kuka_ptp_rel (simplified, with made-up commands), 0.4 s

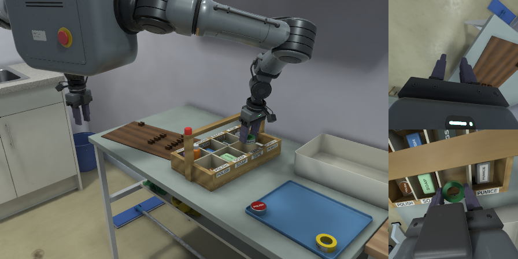R joints 62 62 -90 96 -56 -8 48, 438 -334 118, 7 20 -98, 95 -32 0, 49. L joints 78 71 -122 134 -59 -31 54, 234 310 147, 0 0 -100, 100 -2 0, 34. Torso joints 564. Base. Camera -674 -751 666, 79 46 -40, 49 -87 -3

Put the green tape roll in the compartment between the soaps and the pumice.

R: PTP_REL {A1 -1.27, A2 -2.31, A3 -0.33, A4 -2.97, A5 1.55, A6 -0.22, A7 -0.96}
R: GRIP(39.5)
L: PTP_REL {A1 0.06, A2 0.00, A3 0.05, A4 -0.07, A5 -0.03, A6 0.08, A7 -0.04}
